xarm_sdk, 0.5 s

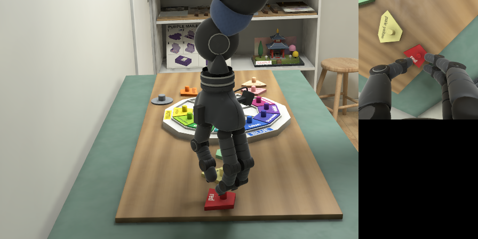R 540 348 68, 0 0 -100, -84 54 0, 26, tips 0 -25 176, 15 24 178, -15 24 178. Base. Camera 265 1132 510, 38 -85 -36, -92 -39 -4
arm.set_servo_cartesian([540.0, 347.9, 68.2, -179.8, -0.1, -123.0])
arm.set_gripper_position(148)
arm.move_thumb(0.0, -25.0, 176.4)
arm.move_index(15.2, 24.2, 178.0)
arm.move_middle(-15.2, 23.7, 178.0)
base.move(0.0, 0.0, 0.0)

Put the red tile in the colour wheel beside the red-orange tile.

arm.set_servo_cartesian([540.8, 346.1, 64.1, -179.8, -0.1, -123.0])
arm.set_gripper_position(123)
arm.move_thumb(0.0, -21.0, 176.3)
arm.move_index(15.2, 20.2, 178.0)
arm.move_middle(-15.2, 19.7, 178.0)
